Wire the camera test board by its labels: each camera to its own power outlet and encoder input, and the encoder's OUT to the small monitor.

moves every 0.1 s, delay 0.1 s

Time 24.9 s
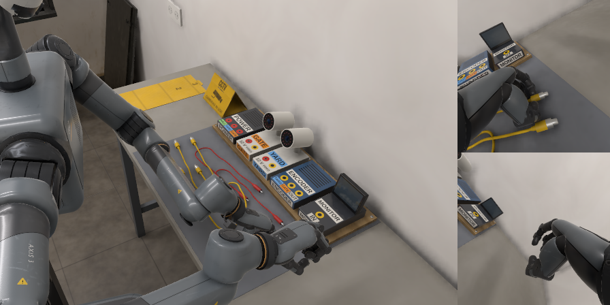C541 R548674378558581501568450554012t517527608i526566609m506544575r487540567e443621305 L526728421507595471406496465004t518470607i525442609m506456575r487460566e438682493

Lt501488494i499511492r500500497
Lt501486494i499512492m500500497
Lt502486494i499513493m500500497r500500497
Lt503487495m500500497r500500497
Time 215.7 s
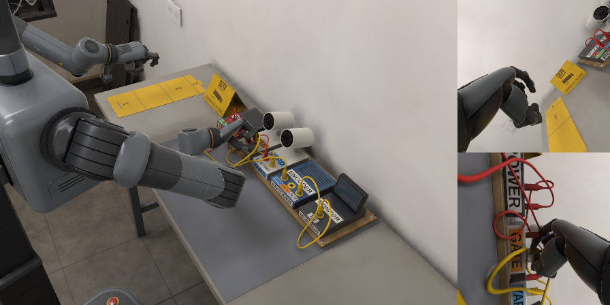C541 R528711512587545483539457581000t512537607i525556611m506545564r486543557e501666419 L436678570530581550420549467012t518474607i526434609m506456575r487459566e322611534

Rt505489501i501511498m500499508r500499506
Rt504489501i501510499m500500506r500499505
Rt501495500i500507500
Rt500499499
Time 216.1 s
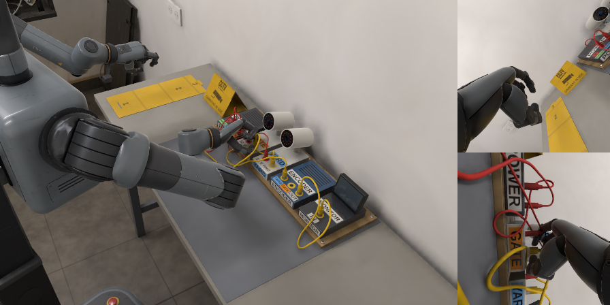C541 R528711511587545482539457582012t517527608i526566608m506543573r487541565e501666419 L436677570530581550419550467012t518474607i526434609m506456575r487459566e322611534

Rm500500501
Rt500501500
Ri500499500
hold
Ri500498501
R500500500i500498501
